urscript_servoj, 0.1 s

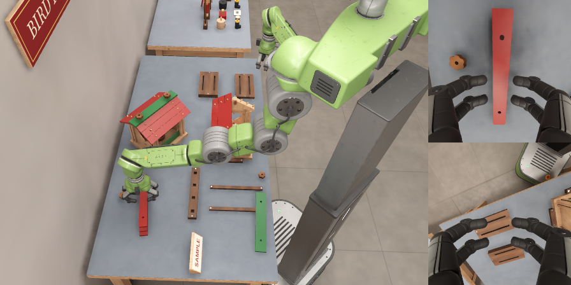R joints 11 -2 53 58 126 141 0, 522 -279 198, 0 0 -100, -43 90 0, 37, tips 18 -26 131, 18 26 131, -18 26 131, -18 -26 130. L joints 45 9 45 24 28 -93 36, 416 534 40, 0 0 -100, -59 -81 0, 39, tips 18 28 131, 18 -27 131, -18 -27 130, -18 27 130. Torso joints 843. Base. Camera -270 803 1254, 45 -43 -78, -68 -73 1
servoj([0.1865, -0.0348, 0.9301, 1.0116, 2.1962, 2.4556, -0.0046]) # right
rq_move(181) # right
set_thumb([0.018, -0.026, 0.131]) # right
set_index([0.018, 0.026, 0.131]) # right
set_middle([-0.018, 0.026, 0.131]) # right
set_ring([-0.018, -0.026, 0.130]) # right
servoj([0.7891, 0.1492, 0.7893, 0.4202, 0.4845, -1.6160, 0.6330]) # left
rq_move(176) # left
set_thumb([0.018, 0.028, 0.131]) # left
set_index([0.018, -0.027, 0.131]) # left
set_middle([-0.018, -0.027, 0.130]) # left
set_ring([-0.018, 0.027, 0.130]) # left
set_torso([0.843])
set_base([0.000, 0.000, 0.0000])

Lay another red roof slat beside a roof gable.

set_index([0.018, 0.026, 0.130]) # right
servoj([0.7863, 0.1692, 0.7512, 0.4113, 0.4701, -1.5808, 0.6212]) # left
rq_move(177) # left
set_thumb([0.018, 0.027, 0.131]) # left
set_index([0.018, -0.027, 0.130]) # left
set_middle([-0.018, -0.028, 0.130]) # left
set_ring([-0.018, 0.027, 0.131]) # left
set_base([0.000, 0.000, 0.0001])
